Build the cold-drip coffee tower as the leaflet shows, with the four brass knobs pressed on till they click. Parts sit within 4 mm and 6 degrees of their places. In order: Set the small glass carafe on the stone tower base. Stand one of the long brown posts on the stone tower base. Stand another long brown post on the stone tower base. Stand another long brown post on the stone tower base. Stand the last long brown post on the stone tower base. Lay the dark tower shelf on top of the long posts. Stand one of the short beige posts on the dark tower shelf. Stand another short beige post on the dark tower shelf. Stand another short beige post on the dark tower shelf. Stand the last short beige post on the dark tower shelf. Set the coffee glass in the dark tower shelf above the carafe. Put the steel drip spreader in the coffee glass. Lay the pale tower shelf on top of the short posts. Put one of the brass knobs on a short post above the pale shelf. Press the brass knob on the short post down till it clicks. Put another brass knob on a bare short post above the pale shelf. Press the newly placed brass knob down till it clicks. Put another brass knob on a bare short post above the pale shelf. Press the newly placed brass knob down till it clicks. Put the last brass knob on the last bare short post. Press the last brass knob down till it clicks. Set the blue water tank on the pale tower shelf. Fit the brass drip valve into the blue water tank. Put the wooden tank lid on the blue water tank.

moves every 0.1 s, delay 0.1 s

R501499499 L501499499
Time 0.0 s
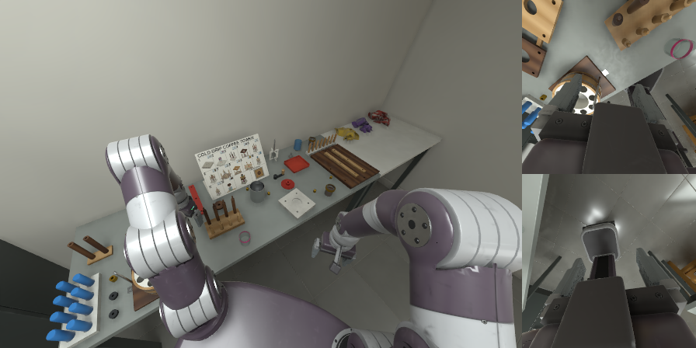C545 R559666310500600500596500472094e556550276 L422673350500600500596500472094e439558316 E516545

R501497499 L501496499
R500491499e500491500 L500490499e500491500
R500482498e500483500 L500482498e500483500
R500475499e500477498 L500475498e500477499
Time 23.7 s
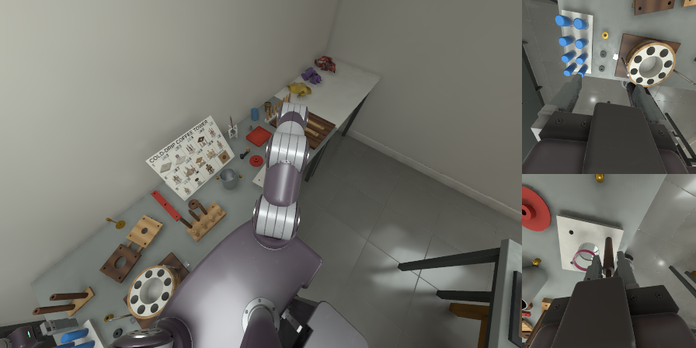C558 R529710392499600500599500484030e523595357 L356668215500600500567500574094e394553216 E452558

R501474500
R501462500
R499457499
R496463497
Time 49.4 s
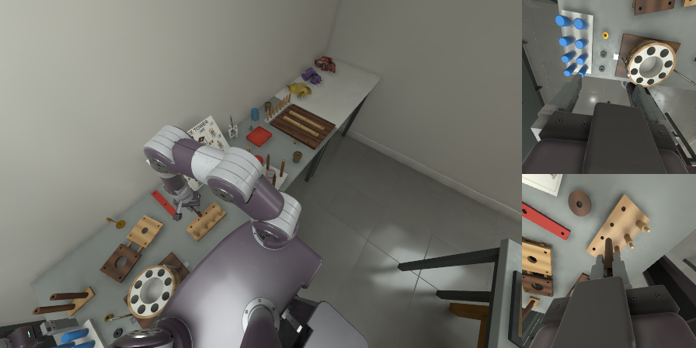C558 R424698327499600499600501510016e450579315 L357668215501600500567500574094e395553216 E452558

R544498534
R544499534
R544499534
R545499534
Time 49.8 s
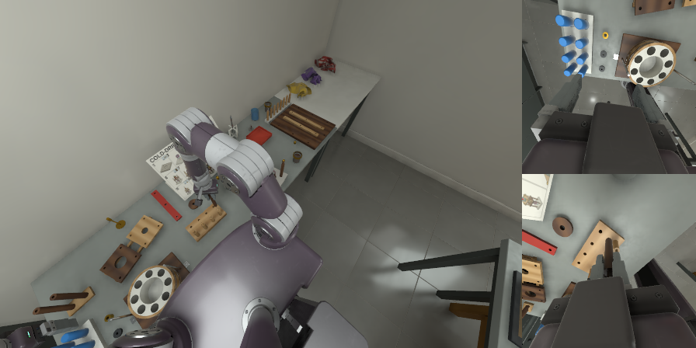C558 R441698341499600499600501510016e460576327 L357668215501600500567500574094e395553216 E452558

R545500534
R544501534
R544501534
R544501534
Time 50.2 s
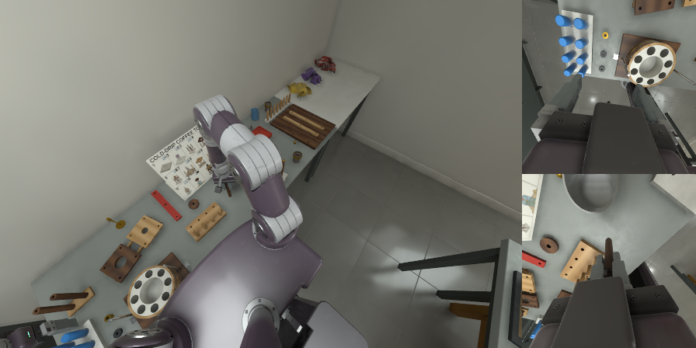C558 R459698355499600499600501510016e473576337 L357668215500600500567500574094e395553216 E452558

R544501534
R544502535
R544502535
R544503533
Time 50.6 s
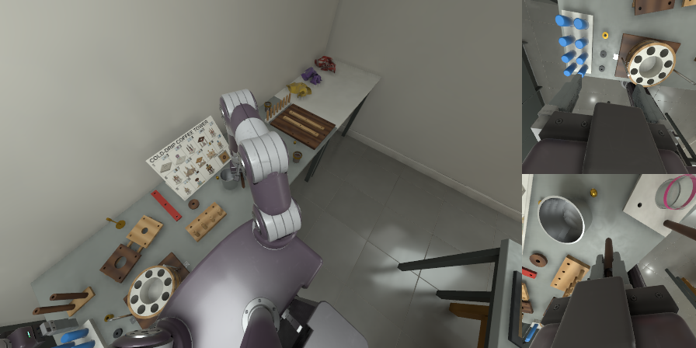C558 R476698369499600499600501510016e486577346 L357668215500600500567500574094e394553216 E452558

R540503531
R535504527
R525506519
R515507511
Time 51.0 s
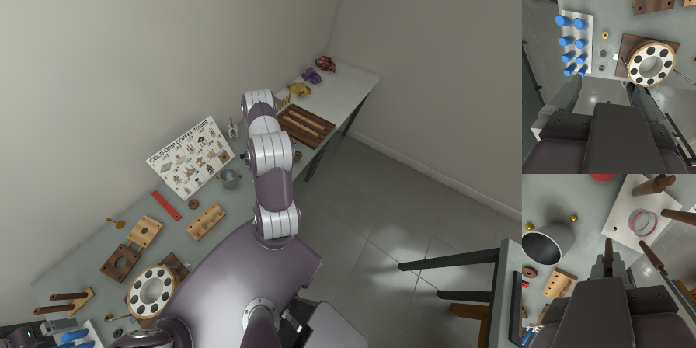C558 R492700382499600499600501510016e498581352 L357668215500600500567500574094e394553216 E452558

R506505505
hold
hold
hold
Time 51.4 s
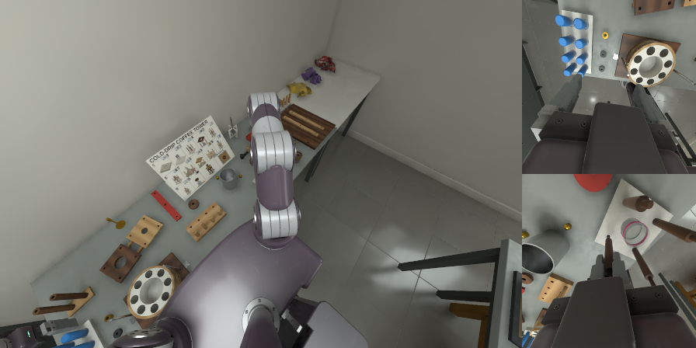C558 R496702385500600500600500509016e501584354 L357668215500600500567500574094e394553215 E452558

hold
hold
R501504499
R500509499
R500510499
